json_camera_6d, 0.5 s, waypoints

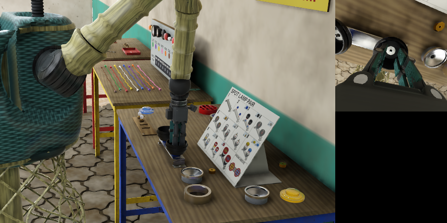R 38 114 1767, -4 95 32, 27 32 -91, 29. Base. Camera 751, 3 -95 -31
{"arm": {"position": [0.038, 0.114, 1.767], "rotation": [0.962, -0.054, 0.269, 0.272, 0.318, -0.908], "gripper": 0.029}, "base": [0.000, 0.000, 0.000]}

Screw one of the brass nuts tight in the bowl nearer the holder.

{"arm": {"position": [0.091, 0.088, 1.724], "rotation": [0.940, -0.084, 0.332, 0.341, 0.308, -0.888], "gripper": 0.041}, "base": [0.000, 0.000, 0.000]}
